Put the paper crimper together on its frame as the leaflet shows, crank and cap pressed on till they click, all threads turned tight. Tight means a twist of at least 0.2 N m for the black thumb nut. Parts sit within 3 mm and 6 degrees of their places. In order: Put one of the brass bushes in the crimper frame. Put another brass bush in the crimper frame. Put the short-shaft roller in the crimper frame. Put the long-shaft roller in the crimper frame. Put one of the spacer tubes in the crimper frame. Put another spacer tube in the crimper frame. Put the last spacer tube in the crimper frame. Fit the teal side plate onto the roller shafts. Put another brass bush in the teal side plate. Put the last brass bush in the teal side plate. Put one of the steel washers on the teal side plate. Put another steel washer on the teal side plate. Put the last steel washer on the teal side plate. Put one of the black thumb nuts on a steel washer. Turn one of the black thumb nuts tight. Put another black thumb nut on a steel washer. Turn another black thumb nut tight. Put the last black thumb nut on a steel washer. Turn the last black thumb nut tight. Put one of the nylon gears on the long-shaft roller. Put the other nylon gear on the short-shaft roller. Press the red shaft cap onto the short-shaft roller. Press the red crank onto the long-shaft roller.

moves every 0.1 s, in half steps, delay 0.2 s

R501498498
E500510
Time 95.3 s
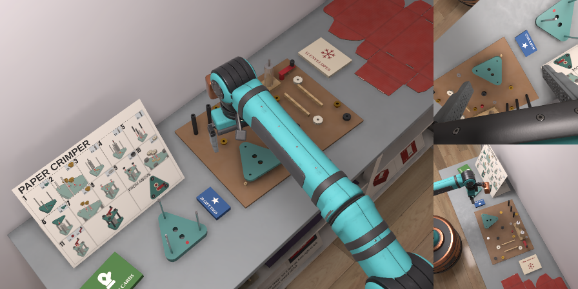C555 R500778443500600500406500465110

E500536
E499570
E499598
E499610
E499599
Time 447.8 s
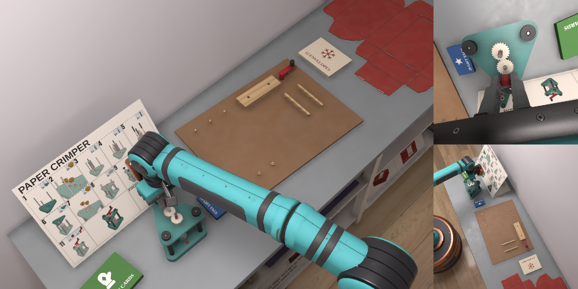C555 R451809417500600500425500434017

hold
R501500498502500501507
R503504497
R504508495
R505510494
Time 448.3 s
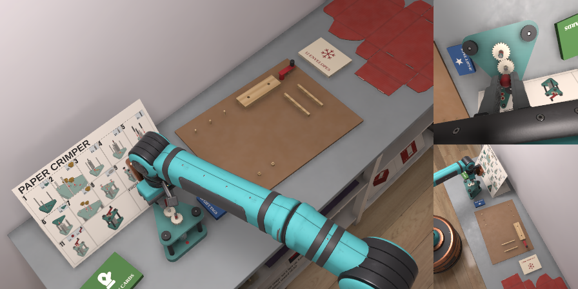C555 R451809417500600500425500434016

R507512495
R505512497
R504514498
R501512498
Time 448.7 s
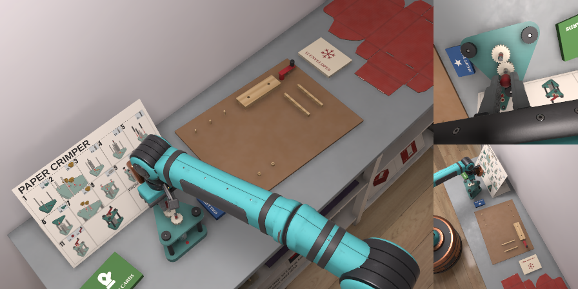C555 R451811416500600500425500434016

R501512498
R501512498
R503514500
R503514500
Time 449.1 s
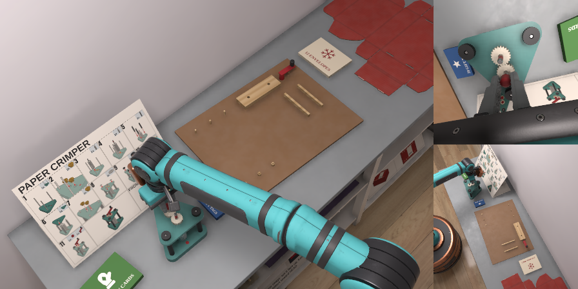C555 R451814416500600500425500434016

R503514500
R503512497
R503512497
R501512498
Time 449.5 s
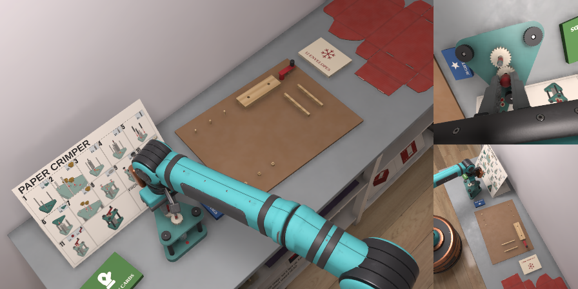C555 R451816416500600500425500434016

hold
hold
hold
hold
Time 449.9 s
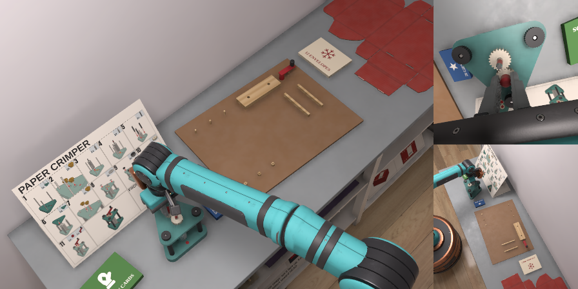C555 R451818416500600500425500434016

R504500498500500500490
R504504498
R503510500
R501514498
R501518498
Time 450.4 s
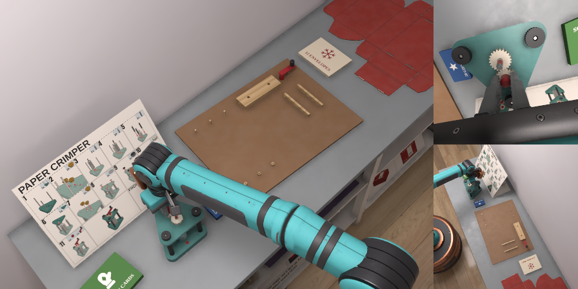C555 R451818416500600500425500434016

R501522498
R501518498
R501498498
hold
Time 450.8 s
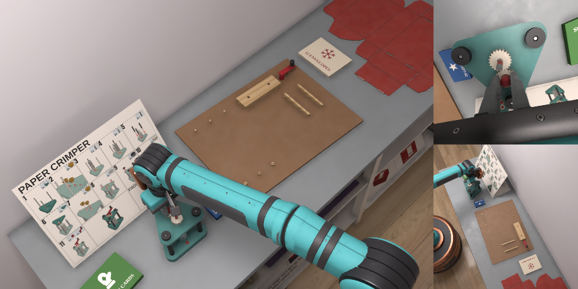C555 R451819416500600501425500434016

hold
hold
hold
R503498500
hold
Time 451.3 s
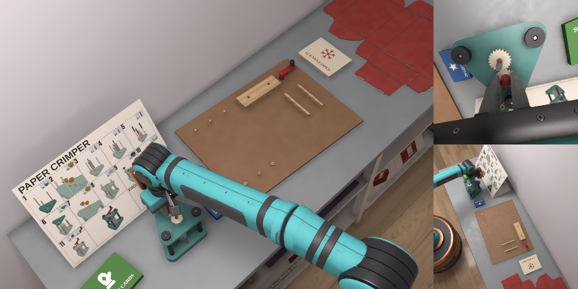C555 R451819416500600500425500434016

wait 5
R501496498
R501494498
hold
R504492498
R504494498
hold
hold
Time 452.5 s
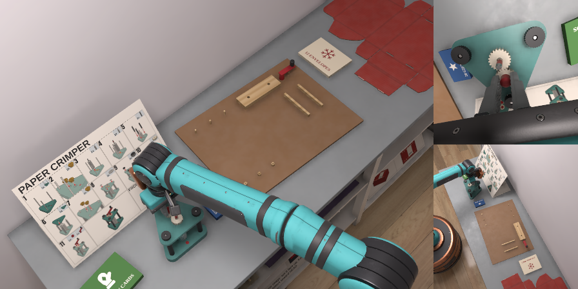C555 R451818416500600500425500434016

hold
R501494498500500500511
hold
hold
